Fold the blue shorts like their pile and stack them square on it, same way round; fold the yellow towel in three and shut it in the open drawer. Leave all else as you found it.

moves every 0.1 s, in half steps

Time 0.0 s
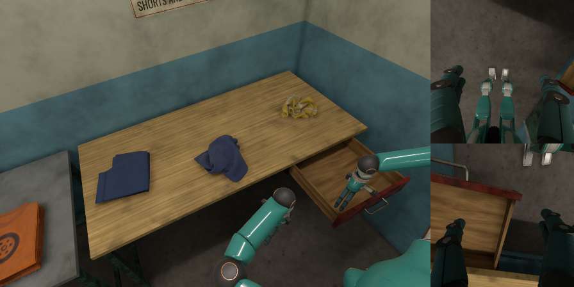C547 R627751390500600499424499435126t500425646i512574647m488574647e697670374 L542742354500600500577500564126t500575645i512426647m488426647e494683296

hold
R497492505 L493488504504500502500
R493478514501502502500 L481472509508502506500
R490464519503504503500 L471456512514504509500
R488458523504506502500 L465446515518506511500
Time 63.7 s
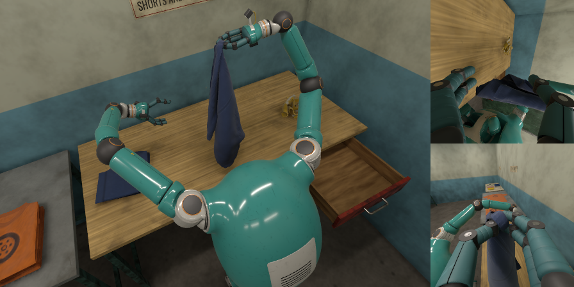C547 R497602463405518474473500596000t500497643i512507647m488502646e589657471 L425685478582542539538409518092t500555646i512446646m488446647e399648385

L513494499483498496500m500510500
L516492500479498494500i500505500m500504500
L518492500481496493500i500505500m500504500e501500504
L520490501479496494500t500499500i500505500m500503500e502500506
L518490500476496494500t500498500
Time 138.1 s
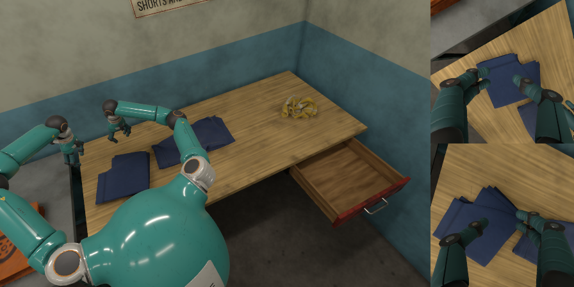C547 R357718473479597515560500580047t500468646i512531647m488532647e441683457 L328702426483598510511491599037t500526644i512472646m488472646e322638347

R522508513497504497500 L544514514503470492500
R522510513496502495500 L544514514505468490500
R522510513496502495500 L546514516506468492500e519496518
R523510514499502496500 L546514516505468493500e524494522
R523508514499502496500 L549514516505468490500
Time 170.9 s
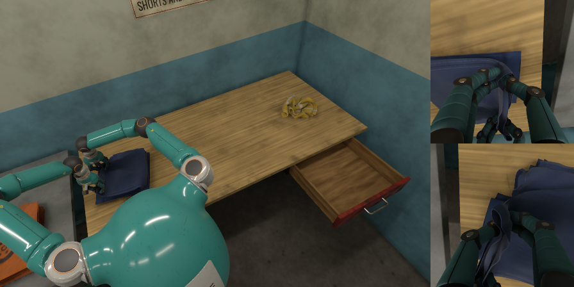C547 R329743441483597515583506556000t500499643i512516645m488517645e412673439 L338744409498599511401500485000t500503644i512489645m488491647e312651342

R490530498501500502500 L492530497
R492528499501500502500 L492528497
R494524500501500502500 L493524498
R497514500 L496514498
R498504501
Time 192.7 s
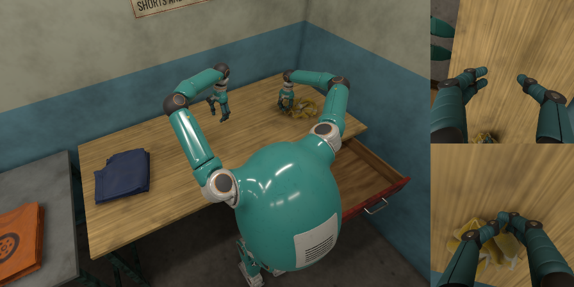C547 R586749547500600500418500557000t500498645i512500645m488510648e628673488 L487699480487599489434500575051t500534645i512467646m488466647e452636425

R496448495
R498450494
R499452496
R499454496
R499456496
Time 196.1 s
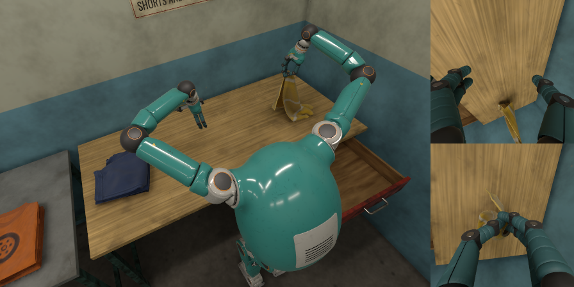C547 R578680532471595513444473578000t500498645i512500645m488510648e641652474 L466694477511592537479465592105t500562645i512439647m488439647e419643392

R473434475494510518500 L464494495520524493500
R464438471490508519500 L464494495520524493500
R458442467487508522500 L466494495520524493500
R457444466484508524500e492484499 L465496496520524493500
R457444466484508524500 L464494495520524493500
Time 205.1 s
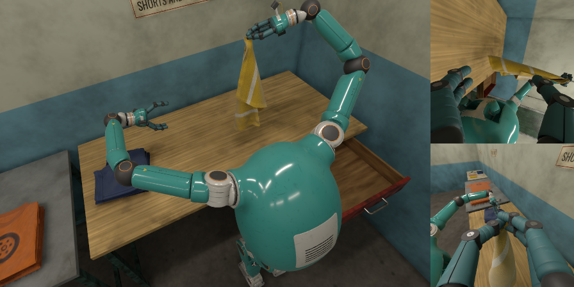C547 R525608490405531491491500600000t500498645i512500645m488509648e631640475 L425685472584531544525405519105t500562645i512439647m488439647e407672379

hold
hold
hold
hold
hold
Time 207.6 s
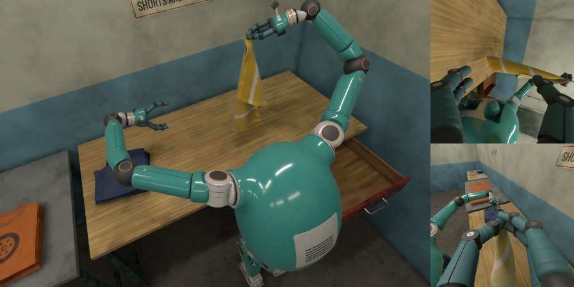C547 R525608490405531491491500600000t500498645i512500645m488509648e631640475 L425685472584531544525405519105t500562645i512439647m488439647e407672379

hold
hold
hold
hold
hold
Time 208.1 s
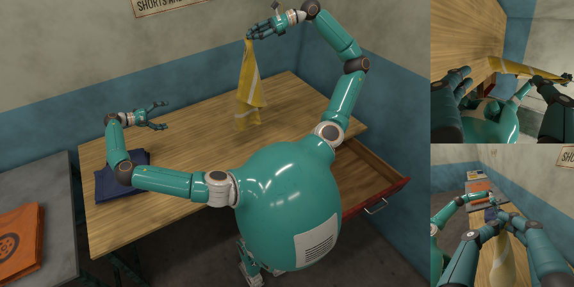C547 R525608490405531491491500600000t500498645i512500645m488509648e631640475 L425685472584531544525405519105t500562645i512439647m488439647e407672379

hold
hold
hold
hold
hold
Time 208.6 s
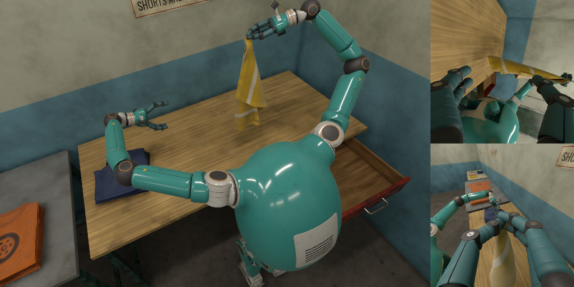C547 R525608490405531491491500600000t500498645i512500645m488509648e631640475 L425685472584531544525405519105t500562645i512439647m488439647e407672379

hold
hold
hold
hold
hold
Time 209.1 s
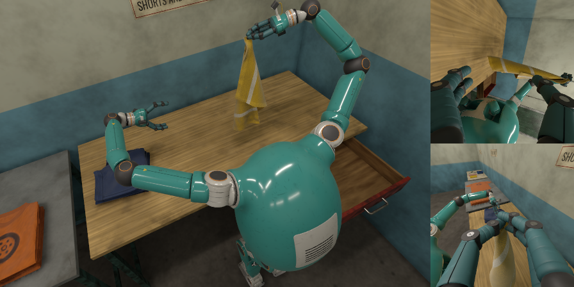C547 R525608490405531491491500600000t500498645i512500645m488509648e631640475 L425685472584531544525405519105t500562645i512439647m488439647e407672379

hold
hold
hold
hold
hold
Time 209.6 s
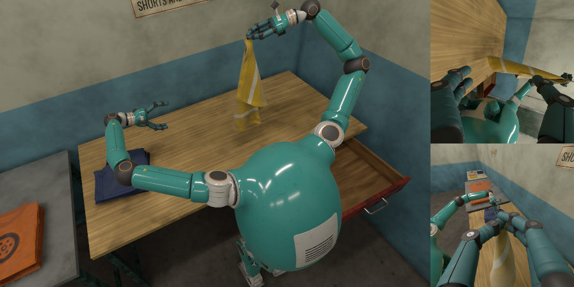C547 R525608490405531491491500600000t500498645i512500645m488509648e631640475 L425685472584531544525405519105t500562645i512439647m488439647e407672379

hold
hold
hold
hold
hold
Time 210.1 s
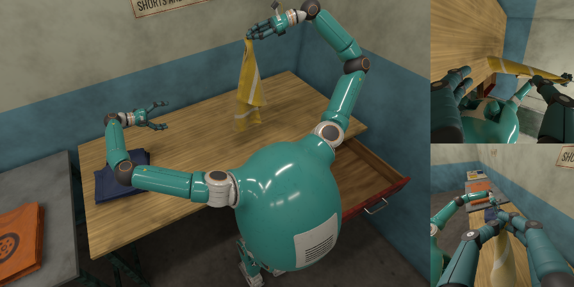C547 R525608490405531491491500600000t500498645i512500645m488509648e631640475 L425685472584531544525405519105t500562645i512439647m488439647e407672379

hold
hold
hold
hold
hold
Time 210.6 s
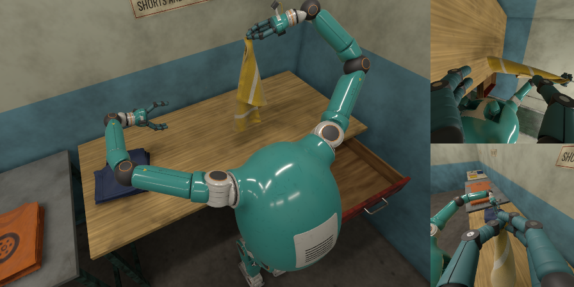C547 R525608490405531491491500600000t500498645i512500645m488509648e631640475 L425685472584531544525405519105t500562645i512439647m488439647e407672379

hold
hold
hold
hold
hold
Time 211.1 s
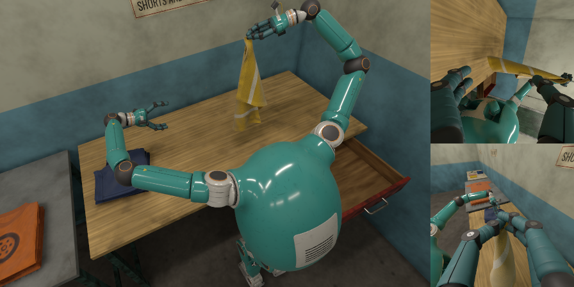C547 R525608490405531491491500600000t500498645i512500645m488509648e631640475 L425685472584531544525405519105t500562645i512439647m488439647e407672379

hold
L501500502t500499500i500501500
L510498499495498497500t500490500i500509500m500508500
L519496497486496493500t500488500i500512500m500511500
L523494496482496492500i500512500m500511500
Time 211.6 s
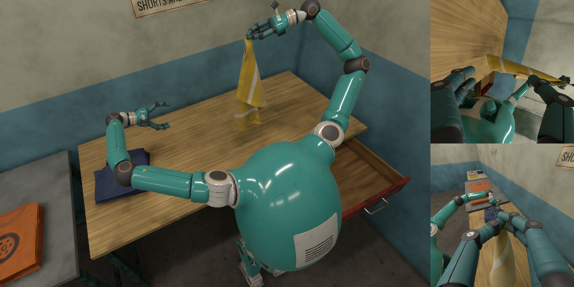C547 R525608490405531491491500600000t500498645i512500645m488509648e631640475 L427685472585531543521406526088t500553645i512448647m488447647e406671378

L527492498482496492500t500494500i500505500m500511500
L529492496481496490500t500496500i500505500m500504500
L530494495481494490500t500496500i500504500m500504500
L533494495480494489500t500503500
L536492495477494488500t500494500i500510499m500510499
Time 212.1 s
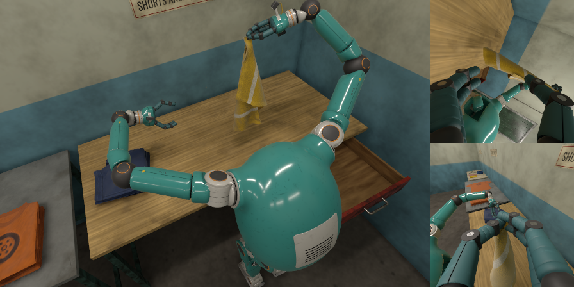C547 R525608490405531491491500600000t500498645i512500645m488509648e631640475 L436683471586531541511411544077t500549646i512455647m488454647e406669375

L537490494475494487500t500497500i500501500m500502500
L537490494475494487500t500491500i500507500m500506500
L537492494475494487500t500500499i500497500m500497500
L540492494473494487500t500501500e502484493
Re503496495 L541490496473494487500i500496500e503482495
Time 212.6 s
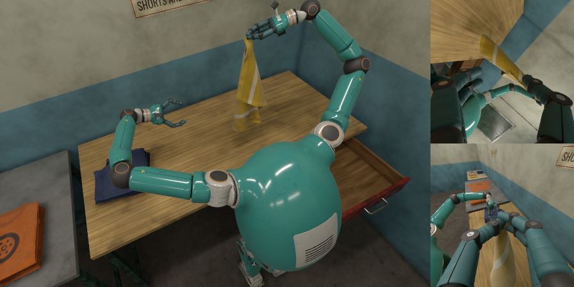C547 R525608490406532491491500600000t500498645i512500645m488509648e631640475 L446681469587531539498424565070t500544645i512457646m488457647e407666372

L541490496473494487500m500498500
L542490493473494487500
L542492493473494487500
L542490493474492485500
L543490494474492485500
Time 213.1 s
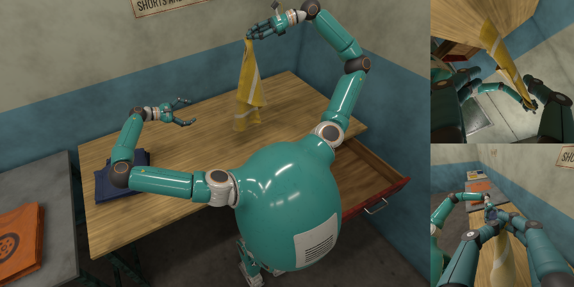C547 R525608490405531491491500600000t500498645i512500645m488509648e632640474 L458678467588529537484444581072t500545646i512456646m488456647e407663371

L542492493473494487500
L540492494473494487500
L539490496474494485500
L537492494475494487500
L537492494475494487500
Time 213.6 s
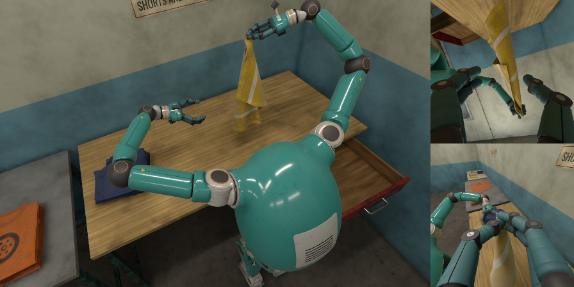C547 R525608490405531491491500600000t500498645i512500645m488509648e632640474 L468676466590527535475466591072t500545646i512456646m488456647e407661371

L536492495477494488500
L533492495478496490500
L531492497480496489500
L530494495481494490500
L527494495482496492500
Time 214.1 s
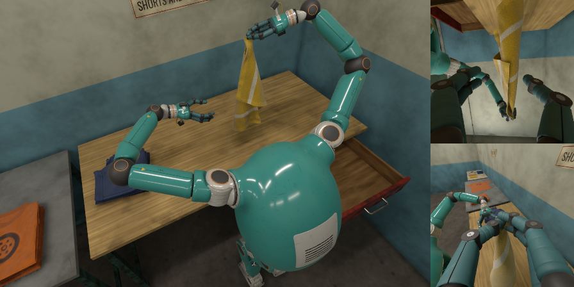C547 R525608490405531491491500600000t500498645i512500645m488509648e632640474 L477674464590526534468488594072t500545646i512456646m488456647e408660371

L526494496484496490500
L523496496485496492500
L513498499
Le503492500
L500500500
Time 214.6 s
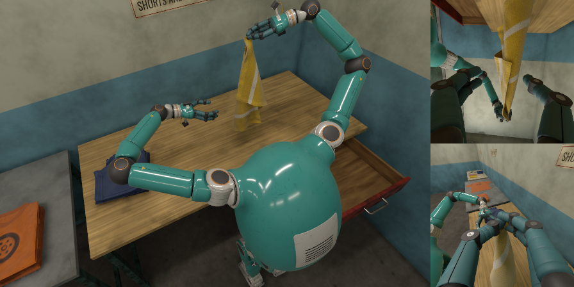C547 R525608490405531491491500600000t500498645i512500645m488509648e632640474 L481673464591525534465500594072t500545646i512456646m488456647e408659372

L500498500500500500500
L500502500
hold
hold
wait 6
L506500510499506498500t500492500i500508500m500508500
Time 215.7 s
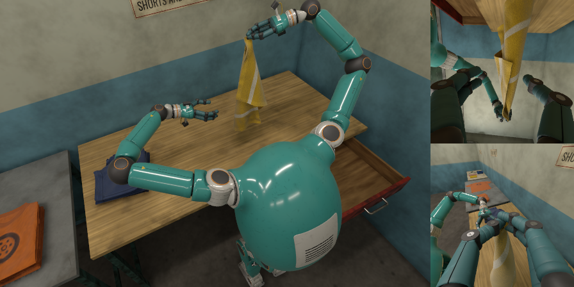C547 R525608490405531491491500600000t500498645i512500645m488509648e632639474 L481673464591525534465500594072t500545646i512456646m488456647e408658372

L513500521499512498500t500488500i500512500m500512500
L518502527502518499500t500488500i500512500m500512500
L521502530502520499500t500496500i500503500m500503500
L522502534499520498500t500493499i500505499m500505499
L523500536499522498500t500497500i500503500m500504500
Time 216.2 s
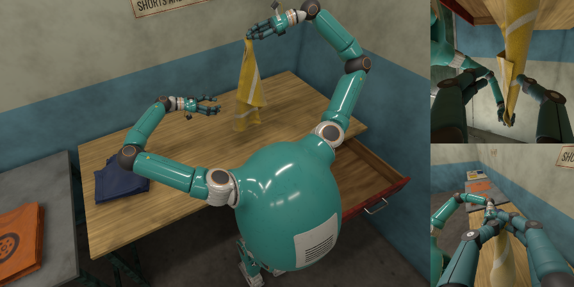C547 R525608490405531491491500600000t500498645i512500645m488509648e632639474 L487673472596523517483501598047t500532645i512468646m488468646e410661387

L524502537500522497500t500495500i500505500m500505500
L527502537502524499500t500498500i500501500m500501500
L526502536502524499500t500488497i500508498m500508498
L524500537500522497500t500499500i500502500m500501500
L523502536499520498500t500495499i500504500m500505500
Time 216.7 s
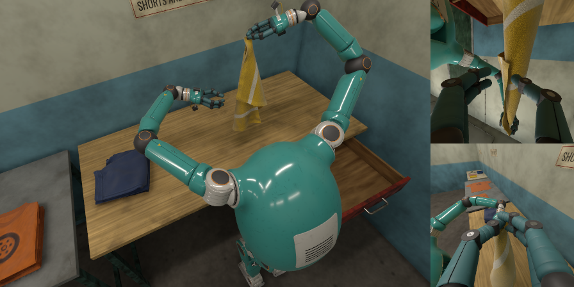C547 R525608490405531491491500600000t500498645i512500645m488509648e632639474 L493673481598521495505501600034t500525644i512474646m488474646e419665408

L522502531500518500500t500505501i500498501m500498501
L518502527500516500500t500504501i500499501
L516500521500514497500
L511500512
L504500505500502500500
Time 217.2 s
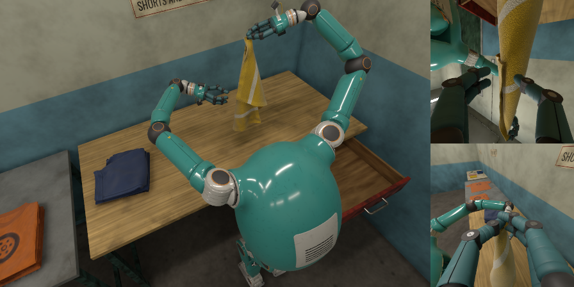C547 R525608490405531491491500600000t500498645i512500645m488509648e632639474 L497674486597520484516500599039t500529645i512472647m488473646e430667422

hold
hold
hold
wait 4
L504500499t500495500i500505500m500505500
L509500495e497490497
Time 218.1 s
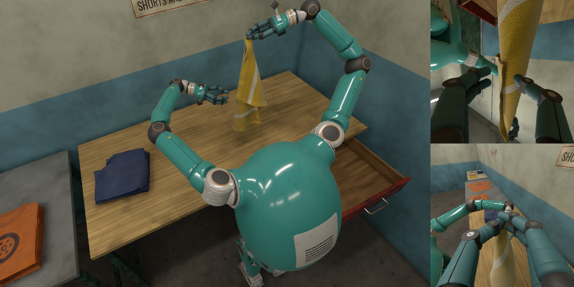C547 R525608490405531491491500600000t500498645i512500645m488509648e632639474 L498674486597521484516501599035t500527645i512474647m488474646e430667422

L512498495t500495500i500505500
L514498495t500495500i500505500m500505500
L515498493t500495500i500505500m500505500
L513500494t500498500i500501500m500501500
L512500495t500494498i500505498m500504499
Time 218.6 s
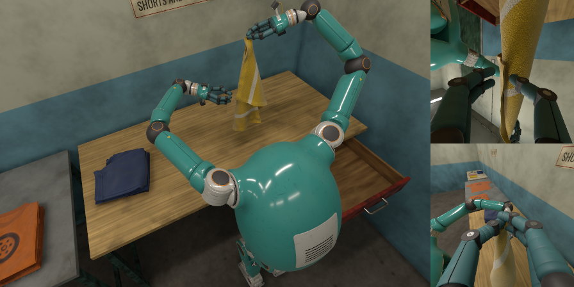C547 R525608490405531491491500600000t500498645i512500645m488509648e632640474 L501673485597521484516501599023t500520645i512480647m488480646e429665421

L510500496t500499500i500502500m500502500
L513500497t500494498i500505499m500504499
L516502497t500490497i500508498m500508498
L519504497t500501500i500499500m500499500
L521504497t500504502i500497501m500498501
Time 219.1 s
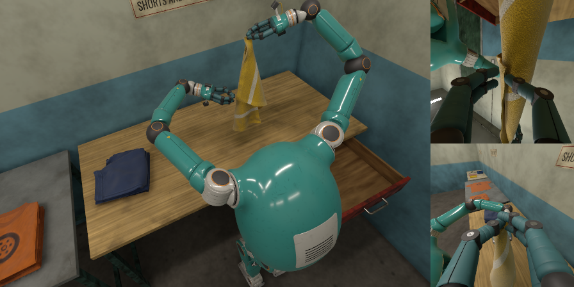C547 R525608490405531491491500600000t500498645i512500645m488509648e632640474 L506674484597521484516501599012t500514643i512485645m488485645e429665421

L523504496
L523506496i500498501
L523506496
L521504497t500501500
L519504497
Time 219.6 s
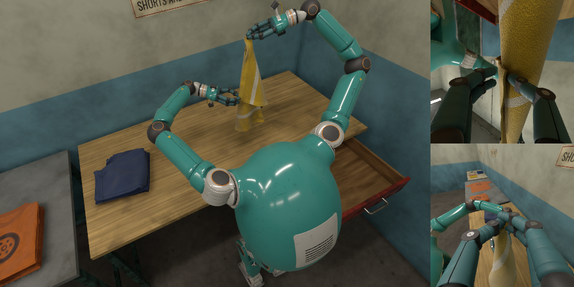C547 R525608490405531491491500600000t500498645i512500645m488509648e632640474 L512675482597521484516501599019t500519645i512482647m488482646e429666421

L514504498
L510502499
hold
hold
hold
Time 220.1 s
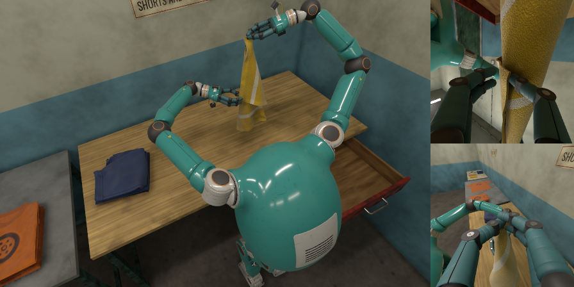C547 R525608490405531491491500600000t500498645i512500645m488509648e632640474 L514675482597521484516501599020t500519645i512482647m488482646e430666422

hold
hold
hold
hold
hold
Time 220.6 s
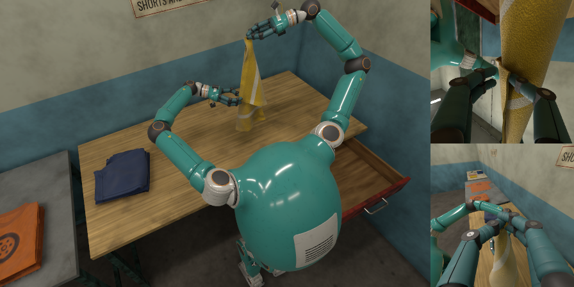C547 R525608490405531491491500600000t500498645i512500645m488509648e632640474 L514675482597521484516501599020t500519645i512482647m488482646e430666422

hold
hold
hold
hold
hold
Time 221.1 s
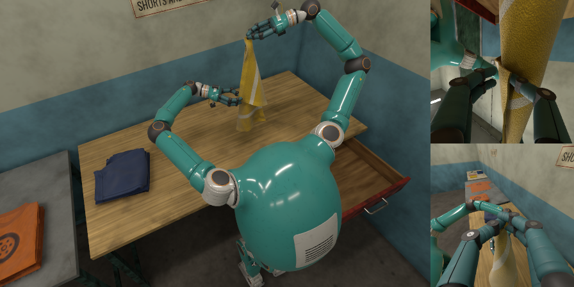C547 R525608490405531491491500600000t500498645i512500645m488509648e632640474 L514675482597521484516501599020t500519645i512482647m488482646e430666422

hold
hold
hold
hold
hold
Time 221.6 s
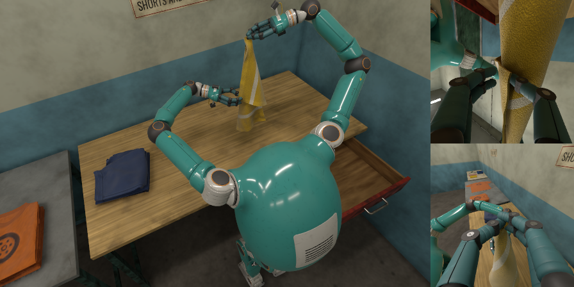C547 R525608490405531491491500600000t500498645i512500645m488509648e632640474 L514675482597521484516501599020t500519645i512482647m488482646e430666422

hold
hold
hold
hold
hold
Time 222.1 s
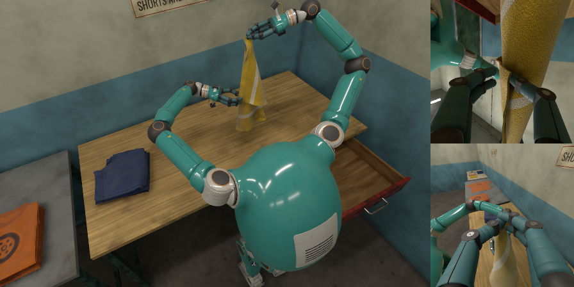C547 R525608490405531491491500600000t500498645i512500645m488509648e632640474 L514675482597521484516501599020t500519645i512482647m488482646e430666422

hold
hold
hold
hold
hold
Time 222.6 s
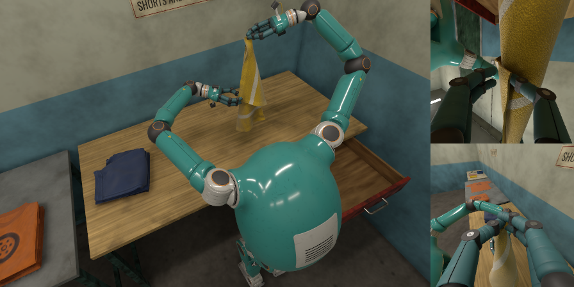C547 R525608490405531491491500600000t500498645i512500645m488509648e632640474 L514675482597521484516501599020t500519645i512482647m488482646e430666422

hold
hold
hold
hold
hold
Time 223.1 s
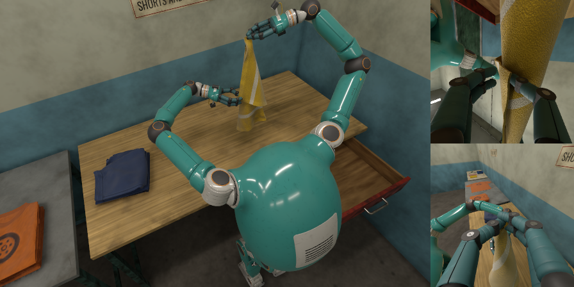C547 R525608490405531491491500600000t500498645i512500645m488509648e632640474 L514675482597521484516501599020t500519645i512482647m488482646e430666422

hold
hold
hold
hold
hold
